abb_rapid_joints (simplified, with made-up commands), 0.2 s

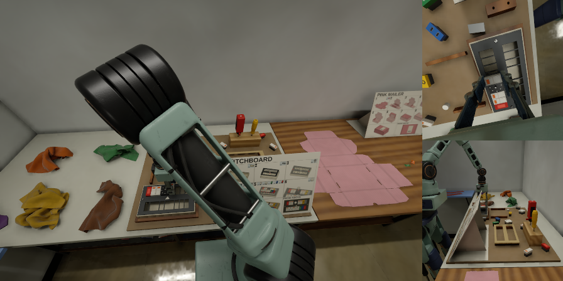R joints -57 40 -20 116 27 29 107, 364 281 105, 0 1 -100, -100 1 0, 43. Torso joints 423. Base. Camera 0 129 780, 69 -5 -73, -8 -100 0
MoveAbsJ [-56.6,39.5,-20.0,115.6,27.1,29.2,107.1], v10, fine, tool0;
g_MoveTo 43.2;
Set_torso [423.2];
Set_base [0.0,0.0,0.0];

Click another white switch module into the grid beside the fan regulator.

MoveAbsJ [-55.9,40.1,-19.6,115.5,27.4,28.7,106.6], v30, fine, tool0;
g_MoveTo 34.3;
Set_base [0.1,-0.1,0.0];
